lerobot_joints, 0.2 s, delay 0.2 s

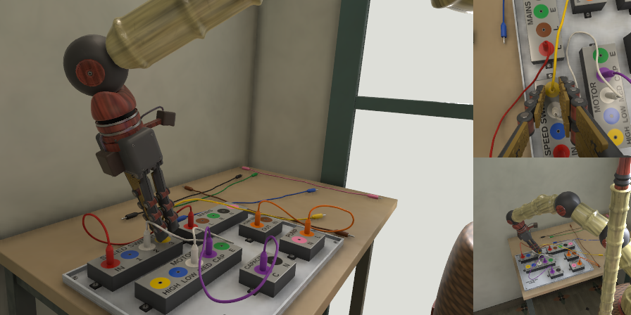R joints -43 44 15 64 -16 73 -43, 573 404 66, -1 -37 -93, -100 -4 2, 22. Torso joints 140. Camera 107 736 316, 65 -73 -22, -74 -67 6
{"j1.pos": -42.9, "j2.pos": 43.6, "j3.pos": 14.5, "j4.pos": 64.3, "j5.pos": -16.1, "j6.pos": 73.3, "j7.pos": -42.6, "grip.pos": 17, "t1.pos": 139.5}

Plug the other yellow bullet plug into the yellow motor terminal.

{"j1.pos": -39.1, "j2.pos": 34.0, "j3.pos": 14.6, "j4.pos": 70.0, "j5.pos": -9.8, "j6.pos": 72.2, "j7.pos": -40.2, "grip.pos": 17, "t1.pos": 139.6}
